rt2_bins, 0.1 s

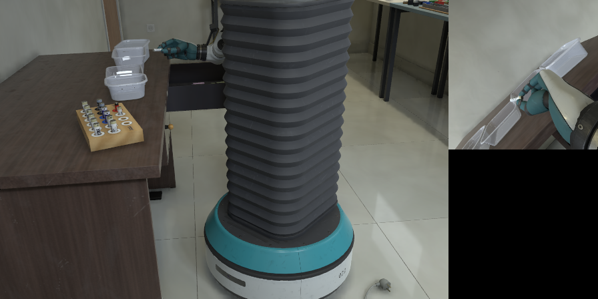R 118 -456 817, 100 -2 -2, -2 -97 24, 0, tips 15 36 124, 16 56 125, 7 45 63, -10 43 56, -22 42 51. Base. Camera 1106 797 1141, -65 -63 -42, -68 73 -3

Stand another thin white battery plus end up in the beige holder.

0 143 142 133 116 127 147 255 128 128 128 128 128 128 128 128 128 128 128 128 128 128 128 128 128 128
